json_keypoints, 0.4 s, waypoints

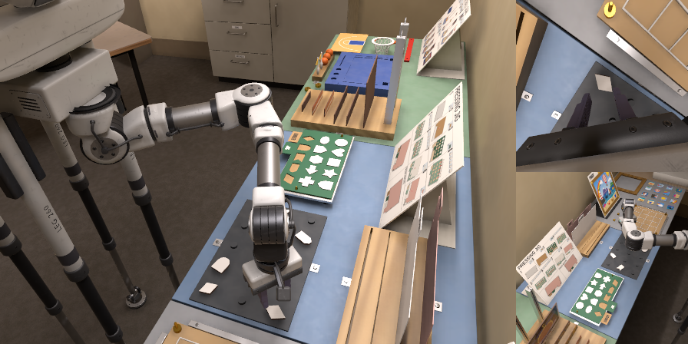R 702 -130 57, 0 0 -100, -67 -74 0, 40. Base. Camera 896 -564 786, -33 70 -63, 93 37 -8
{"arm": {"points": [702.8, -130.6, 176.9, 722.3, -108.1, 56.9, 682.2, -152.5, 56.9]}, "base": [0.0, 0.0, 0.000]}

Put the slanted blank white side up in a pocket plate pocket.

{"arm": {"points": [703.2, -140.0, 154.3, 724.2, -119.4, 34.2, 682.2, -162.0, 34.5]}, "base": [-0.1, 0.0, 0.000]}
